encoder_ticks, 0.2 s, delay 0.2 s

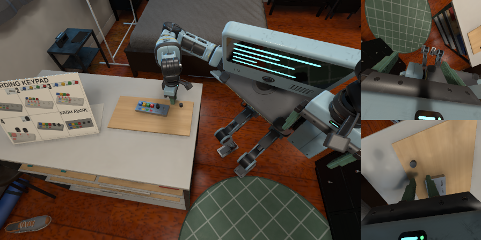R joints 154 61 -96 124 -70 97 111, 426 -271 72, 1 -1 -100, 74 67 0, 27. L joints 30 145 53 88 151 -114 44, 355 247 373, 0 0 -100, 0 -100 0, 110. Torso joints 234. Base. Camera 693 236 766, -27 -47 -84, -83 56 -4
3803,2742,950,3458,1247,3152,3309,27,2385,3696,2653,3047,3761,750,2546,110,234,0,0,2048

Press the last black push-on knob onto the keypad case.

3756,2758,985,3548,1239,3134,3387,27,2386,3696,2654,3046,3761,749,2546,110,234,0,0,2048
